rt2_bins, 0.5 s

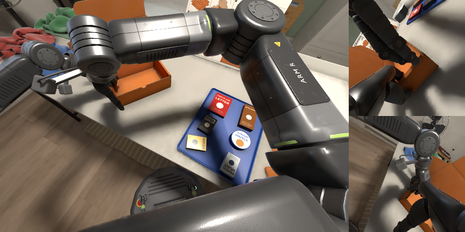R 434 120 899, -10 -7 -99, 84 53 -12, 96, tips 15 -12 123, 21 105 124, 4 106 125, -13 107 121, -27 101 104. L 572 158 816, 23 4 -97, -18 98 0, 5, tips 16 -38 124, 21 -58 125, 5 -57 124, -12 -56 121, -28 -55 109. Base. Camera 145 -16 1246, 45 -14 -88, -22 -97 4

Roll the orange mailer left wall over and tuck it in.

0 129 118 117 128 128 146 0 128 128 128 128 128 128 128 128 128 128 128 128 128 128 128 128 128 127 128 128 128 255 126 129 128 128 128 128 128 128 128 128 128 128 128 128 128 128 128 128
